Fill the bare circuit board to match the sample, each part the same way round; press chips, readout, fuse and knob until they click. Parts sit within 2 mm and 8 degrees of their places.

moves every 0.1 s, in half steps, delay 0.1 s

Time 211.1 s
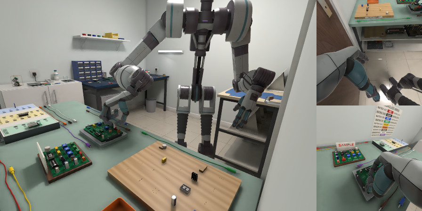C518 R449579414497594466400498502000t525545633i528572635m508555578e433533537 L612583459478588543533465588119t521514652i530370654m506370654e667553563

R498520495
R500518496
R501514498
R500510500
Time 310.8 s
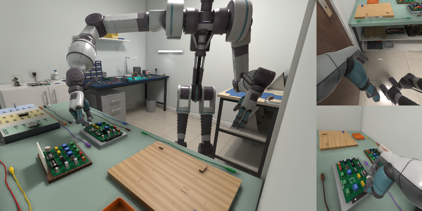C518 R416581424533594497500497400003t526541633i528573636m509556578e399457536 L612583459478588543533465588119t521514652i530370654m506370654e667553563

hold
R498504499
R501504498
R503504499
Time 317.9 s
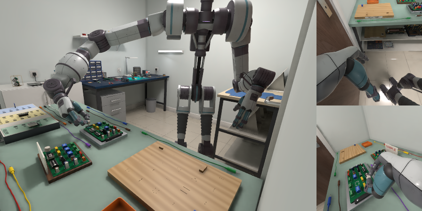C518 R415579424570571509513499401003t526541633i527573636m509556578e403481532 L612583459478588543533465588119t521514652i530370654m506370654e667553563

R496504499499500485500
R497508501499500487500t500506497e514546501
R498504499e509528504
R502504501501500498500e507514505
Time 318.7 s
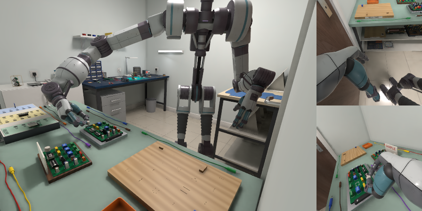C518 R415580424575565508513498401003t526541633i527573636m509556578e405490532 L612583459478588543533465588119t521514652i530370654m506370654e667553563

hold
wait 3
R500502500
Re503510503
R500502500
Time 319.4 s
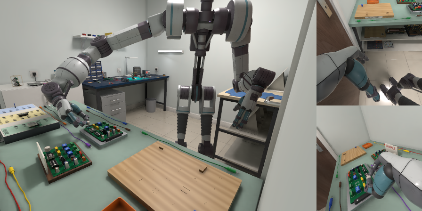C518 R415580424575565508513497401003t526541633i527573636m509556578e406490533 L612583459478588543533465588119t521514652i530370654m506370654e667553563

hold
R500500500
hold
hold
hold
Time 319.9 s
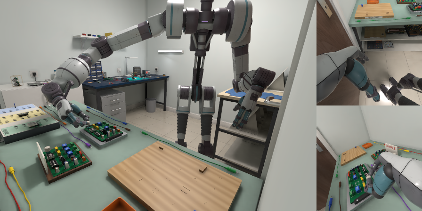C518 R415580424575565508513497401003t526541633i527573636m509556578e406491533 L612583459478588543533465588119t521514652i530370654m506370654e667553563

R500502500
Re505510504
R500502500
hold
R500502500
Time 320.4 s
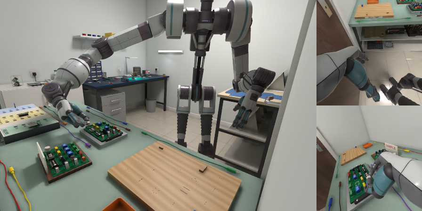C518 R415580424575565508513497401003t526541633i527573636m509556578e407492533 L612583459478588543533466588119t521514652i530370654m506370654e667553563

hold
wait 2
R500502500
Re503510503
R500502500
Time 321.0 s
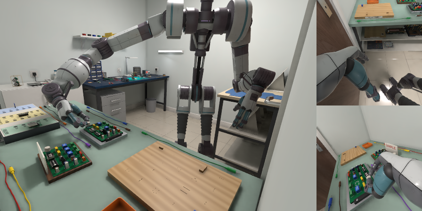C518 R415581424575565508513497401003t526541633i527573636m509556578e407493533 L612583459478588543533465588119t521514652i530370654m506370654e667553563

R500502500
hold
hold
hold
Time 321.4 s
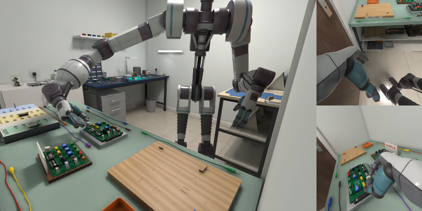C518 R415581424575565508513497401003t526541633i527573636m509556578e407494534 L612583459478588543533465588119t521514652i530370654m506370654e667553563

hold
R500502500
Re505510504
R500502500
hold
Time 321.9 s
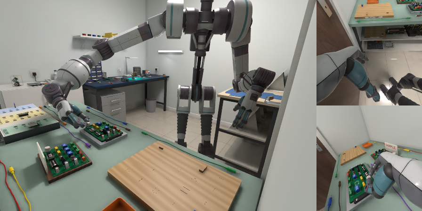C518 R415581424575565508513497401003t526541633i527573636m509556578e408495534 L612583459478588543533465588119t521514652i530370654m506370654e667553563

hold
hold
R500502500
R500504500e505512504
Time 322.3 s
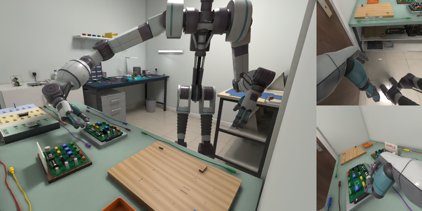C518 R415581424575565508513497401003t526541633i527573636m509556578e408495534 L612583459478588543533465588119t521514652i530370654m506370654e667553563

hold
hold
hold
hold
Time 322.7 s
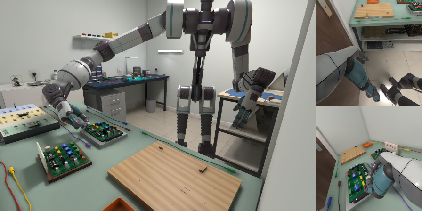C518 R415582424575565508513497401003t526541633i527573636m509556578e408497534 L612583459478588543533466588119t521514652i530370654m506370654e667553563

hold
hold
R500502500t501504498i501496498
R500504500t500501499i500499499e507514505
R500504500t500499500i500501500
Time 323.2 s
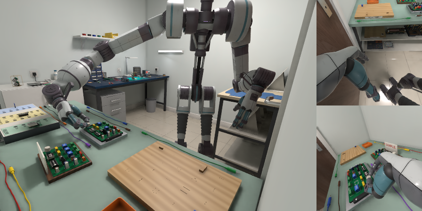C518 R415582424576565508513497401003t526541633i527573636m509556578e409498535 L612583459478588543533465588119t521514652i530370654m506370654e667553563

hold
Rt500499500i500502500
Rt499497500i499504500m500499504
Rt499496500i499505499m500499507
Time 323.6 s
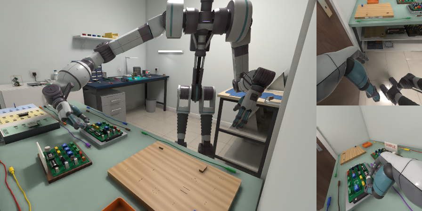C518 R415582424575565508513497401005t526540633i527575636m509555579e409499535 L612583459478588543533465588119t521514652i530370654m506370654e667553563

Rt499498501m500500507
R500498500m500500508
R500494500t499501500m500500507e502502505
R500482500m500499506e498494510
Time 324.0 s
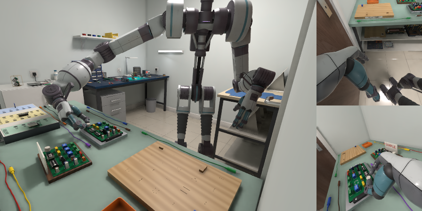C518 R415582424575565508513497401009t525538634i526579635m509555589e409499535 L612583459478588543533465588119t521514652i530370654m506370654e667553563

R500476500499500502500t499503500i500499501
R502480501499502514500t500505500i501495500
R504488501498502527500
R506494502497500535500t500503500i500495500
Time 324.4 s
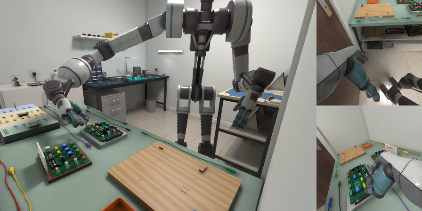C518 R415579424569572507512498401002t524542633i527575635m509554593e406491539 L612583459478588543533465588119t521514652i530370654m506370654e667553563

R506496502497500535500t500502500i500495500
R507498503497500535500t500502500i500495500
R506498502496500537500t500503500i501495500
R508498501496500537500t500504500i501495500
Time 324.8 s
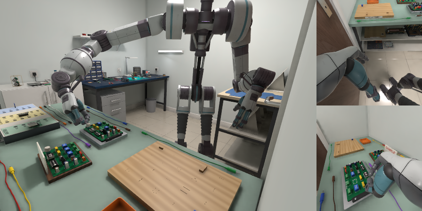C518 R415579424548587506513499401000t524545633i527569635m509554593e402476541 L612583459478588543533465588119t521514652i530370654m506370654e667553563

R508498501498502533500t500504500
R504500501498502521500t500504500
R502504501499500508500t500504500i500499500
R500506500t500501499i500498499
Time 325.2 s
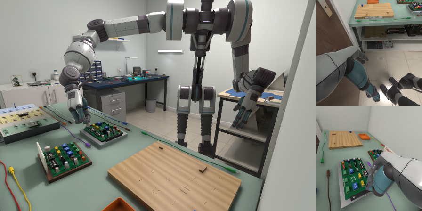C518 R416579424534594504512500401000t524549634i528566636m509554593e400465540 L613583459478588543533465588119t521514652i530370654m506370654e667553563

R498506499t500501499i500497499m500500497
R498508499m500500496
R502514501m500500496
R502516501t501502499m500500497
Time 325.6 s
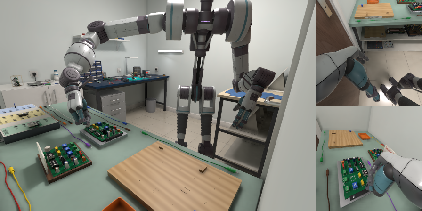C518 R416581424534594504512500401000t524549633i528565636m509554589e400468540 L612583459478588543533465588119t521514652i530370654m506370654e667553563

R500520500t501505498i501494497m500500497
R500522500t502509496i502491495m500500497
R501524503t501510496i502490495m500500496
R501524503m500500496
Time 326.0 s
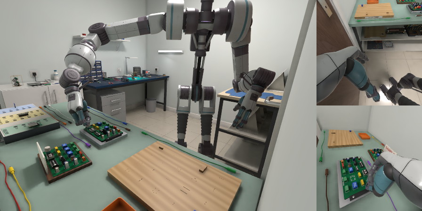C518 R416581424534594504512500401000t525549631i529564634m509554585e401470541 L613583459478588543533466588119t521514652i530370654m506370654e667553563

Rm500500496
R503514503m500501497
R503506503m500501497
R501496503m500501498
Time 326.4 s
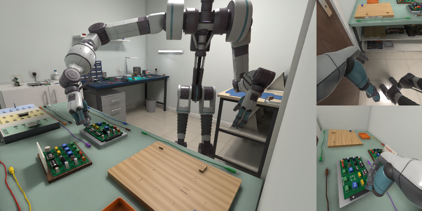C518 R416581424534594504512500401000t525550631i529563634m509555580e400469540 L613583459478588543533465588119t521514652i530370654m506370654e667553563

R499488502500500500500
R500486500
Rt501510495i501491494
Rt502510495
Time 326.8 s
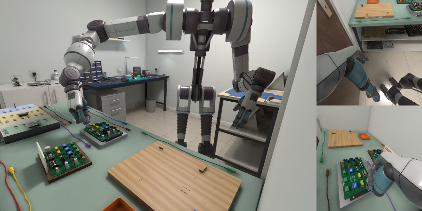C518 R416579424533594504512500401000t524550632i528564635m509555579e400465540 L612583459478588543533466588119t521514652i530370654m506370654e667553563

hold
hold
hold
R506492496500502500500t502507496i502494495m500500501
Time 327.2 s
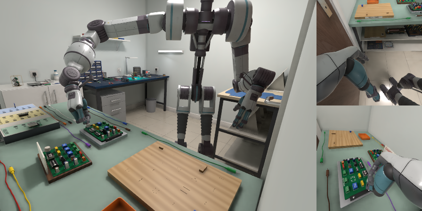C518 R416579424534594504512500401000t524550632i528564635m509555579e400466540 L612583459478588543533465588119t521514652i530370654m506370654e667553563

R516484487500504500500t501499499i500503499m500499506
R531484469500508500500t500489501i498514501m500500507
R546490453500512500500t499485502i497517501m500498510
R560496440502516501500i498512501m499500509
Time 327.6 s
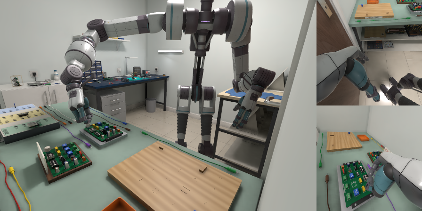C518 R422577419534594503507500400004t524541633i527576635m509554587e400467539 L612583459478588543533465588119t521514652i530370654m506370654e667553563

R565498431500518500500t500495500
R573500423500518500500t500499500
R581500420500520500500
R586500411499522502500
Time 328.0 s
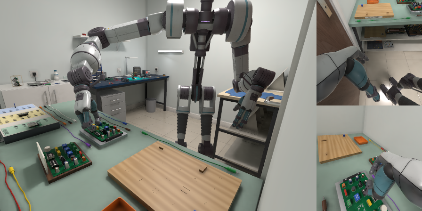C518 R436576403535594499494501400012t524536633i526581635m508555593e403481533 L612583459478588543533465588119t521514652i530370654m506370654e667553563

R592500407499524502500
R595500404499524502500
R596500402499526502500
R596500402499526502500
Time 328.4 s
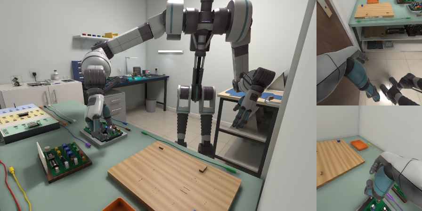C518 R455576384534594494478501402012t524536633i526581635m508555593e412503522 L612583459478588543533465588119t521514652i530370654m506370654e667553563

R595500404499526502500t501501500
R595500404499524502500
R595502404499524502500
R597502405499524502500
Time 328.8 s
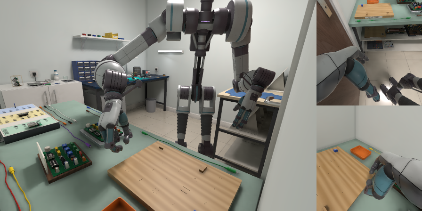C518 R475576363533594488462502408011t524537633i526581635m508555593e428524504 L612583459478588543533465588119t521514652i530370654m506370654e667553563

R597502405501526503500e601564400
R597504405501526503500e606550398
R597504405499524502500e610540399
R596504407500524500500e616532401
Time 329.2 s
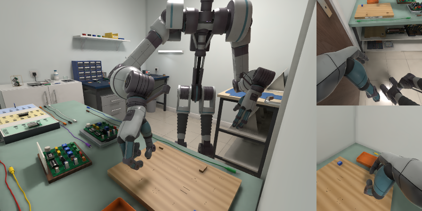C518 R494575343531594483446502416011t525537633i526581635m508555593e449534483 L612583459478588543533465588119t521514652i530370654m506370654e667553563

R596506407502526501500e618522402
R592506411501524503500e613510407
R580512426499520502500
R561518442499516502500
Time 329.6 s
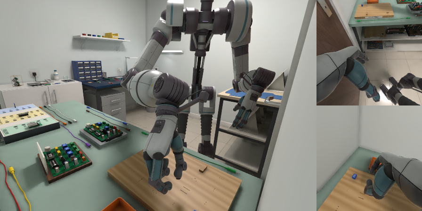C518 R513576324528594478433502425011t525537633i526581635m508555593e472537464 L612583459478588543533465588119t521514652i530370654m506370654e667553563

R538528463500512500500
R522534481502510501500
R509534493
R505522498499504502500
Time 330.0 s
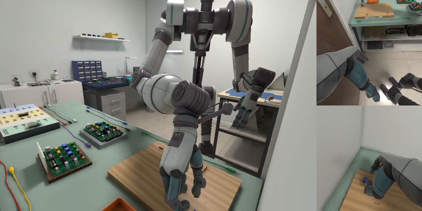C518 R519581319526594477428503430011t525537633i526581635m508555593e482537458 L612583459478588543533465588119t521514652i530370654m506370654e667553563

R497512501
hold
R499502502
hold
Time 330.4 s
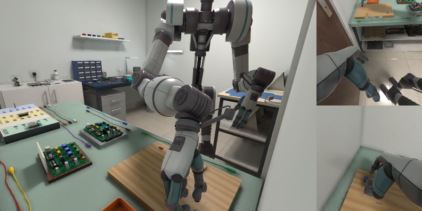C518 R518582319525594476428502431011t525537633i526581635m508555593e482537458 L612583459478588543533465588119t521514652i530370654m506370654e667553563

hold
hold
R500504500
hold
hold
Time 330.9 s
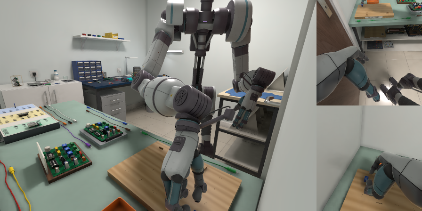C518 R519583319525594476428502431011t525537633i526581635m508555593e483537459 L612583459478588543533465588119t521514652i530370654m506370654e667553563

hold
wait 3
R506504490
R512510481
R514512482
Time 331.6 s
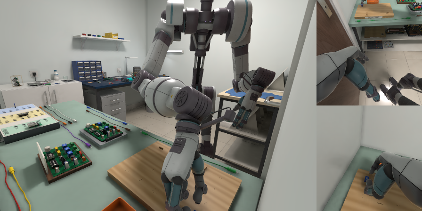C518 R520584317525594476428502431011t525537633i526581635m508555593e484537457 L612583459478588543533465588119t521514652i530370654m506370654e667553563

R508512490
R501512496
R500510500i500499500
R500508500t499504500i500496500
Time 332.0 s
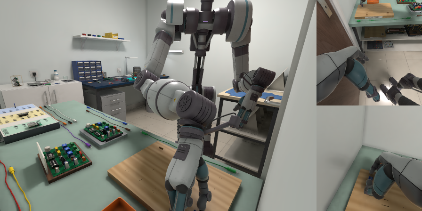C518 R521586315525594477428502431011t525537633i526581635m508555593e486537456 L612583459478588543533465588119t521514652i530370654m506370654e667553563

R500506500
Rt500503500i501495500
Rt500502500i500495500
Rt500497500i500495500
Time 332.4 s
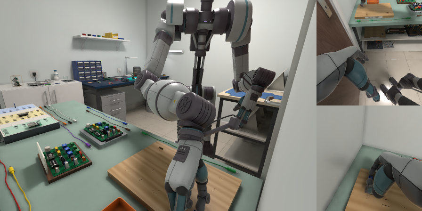C518 R521587315525594476428502431004t524540633i527575636m508555593e486537456 L612583459478588543533465588119t521514652i530370654m506370654e667553563

Ri500495500
Rt500502499i500498499
Rt501508498i501495497m501500497
Rt501511496i501492495m501499496
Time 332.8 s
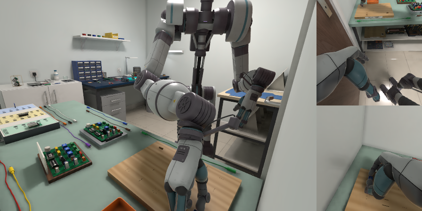C518 R520587315525594476428502431004t524539633i527573636m508555592e486537456 L612583459478588543533465588119t521514652i530370654m506370654e667553563

Ri502491495
Rt501510496i502490495m500500496
Rm500500496
Rt501511496m500500496
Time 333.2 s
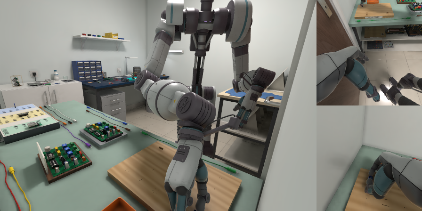C518 R521587315525594476428502431004t524539634i527573636m509554587e486537456 L612583459478588543533465588119t521514652i530370654m506370654e667553563

R500498500m500500496
R500496500t501511495i502489494m500500496
R500490500m500500496
R500484500m500500497
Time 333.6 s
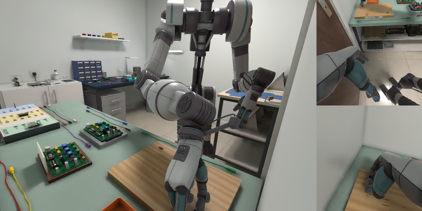C518 R521586315525594476428502431004t524540634i527573636m509554582e486537456 L612583459478588543533465588119t521514652i530370654m506370654e667553563

R500470500e487490495
R496456505m500501498
R478448524
R458454548
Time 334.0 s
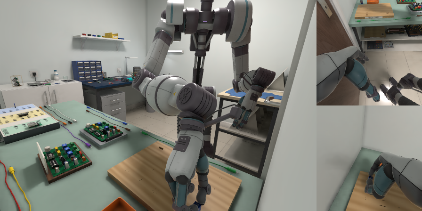C518 R519578317525594476428502431004t524540634i527573636m509555579e482536457 L612583459478588543533465588119t521514652i530370654m506370654e667553563

R439472573
R431488585
R424500591e416514583
R425504589
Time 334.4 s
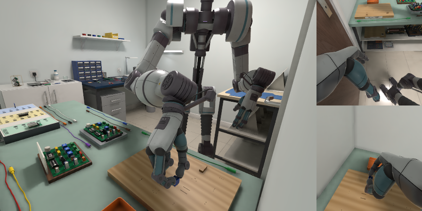C518 R506574333525594476428501431004t524540634i527573636m509555579e467539471 L612583459478588543533465588119t521514652i530370654m506370654e667553563

R430510580
R443522568
R462530548
R476536527
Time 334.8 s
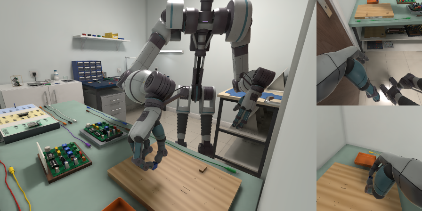C518 R494577347525594476428501431004t524540634i527573636m509555579e456541486 L612583459478588543533466588119t521514652i530370654m506370654e667553563

R491532512
R497524503
R499512502
R499506502
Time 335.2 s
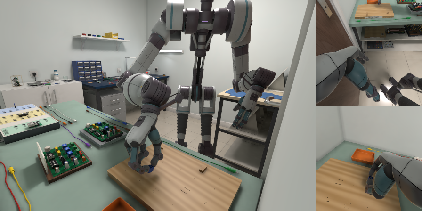C518 R493582349525594476428502431004t524540634i527573636m509555579e456542488 L612583459478588543533465588119t521514652i530370654m506370654e667553563

hold
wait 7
R500498500
hold
hold
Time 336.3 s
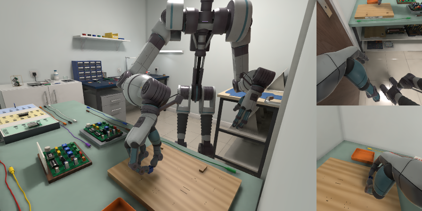C518 R493582349525594476428502431004t524540634i527573636m509555579e456542488 L612583459478588543533465588119t521514652i530370654m506370654e667553563

hold
R501506496t502512494i502489495m500501500
R505510493e502498494
R507512494
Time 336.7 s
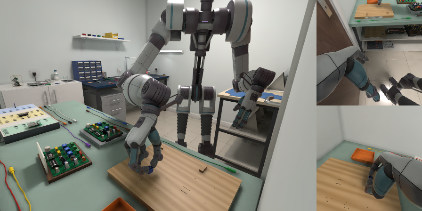C518 R493583348525594477428502431004t524540634i527573636m509556579e456542487 L612583459478588543533465588119t521514652i530370654m506370654e667553563

R504510495
R503508499
R501506498
R500504500
